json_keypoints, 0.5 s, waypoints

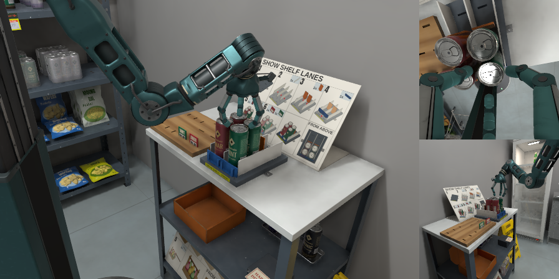R 494 112 192, 0 11 -99, -19 -98 -11, 62, tips 0 -40 153, 34 20 153, -34 20 153. Base. Camera 315 -748 600, 9 87 -48, 100 -10 2
{"arm": {"points": [493.9, 99.1, 311.2, 501.5, 152.2, 196.3, 486.1, 71.7, 187.6], "thumb": [0.0, -39.6, 152.6], "index": [34.2, 19.7, 152.7], "middle": [-34.2, 19.7, 152.9]}, "base": [0.0, 0.0, 0.000]}

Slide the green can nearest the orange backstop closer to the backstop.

{"arm": {"points": [563.1, 135.5, 309.8, 565.0, 173.2, 188.6, 512.2, 109.9, 196.4], "thumb": [0.0, -39.4, 152.5], "index": [34.1, 20.0, 152.6], "middle": [-34.5, 19.4, 152.9]}, "base": [0.8, 0.0, 0.000]}
